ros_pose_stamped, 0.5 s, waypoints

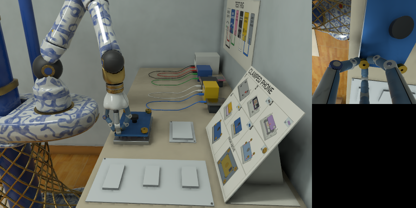R 356 -150 56, 1 1 -100, 93 -37 0, 18, tips 0 -17 146, 16 7 146, -13 10 145. Base. Camera 532 -991 505, -4 92 -38, 100 4 -1
pose: {position: {x: 0.3556, y: -0.1498, z: 0.0557}, orientation: {x: -0.828, y: -0.560, z: -0.004, w: 0.001}}
gripper: {position: 0.0183}
thumb: {thumb_x: 0.0000, thumb_y: -0.0172, thumb_z: 0.1455}
index: {index_x: 0.0164, index_y: 0.0065, index_z: 0.1460}
middle: {middle_x: -0.0132, middle_y: 0.0102, middle_z: 0.1452}
base: {forward: 0.0000, left: 0.0000, turn_left: 0.000}

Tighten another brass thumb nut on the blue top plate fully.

pose: {position: {x: 0.3555, y: -0.1506, z: 0.0577}, orientation: {x: -0.961, y: -0.277, z: -0.004, w: 0.001}}
gripper: {position: 0.0033}
thumb: {thumb_x: 0.0000, thumb_y: 0.0052, thumb_z: 0.1325}
index: {index_x: -0.0159, index_y: -0.0050, index_z: 0.1241}
middle: {middle_x: 0.0087, middle_y: -0.0102, middle_z: 0.1278}
base: {forward: -0.0002, left: 0.0000, turn_left: 0.000}
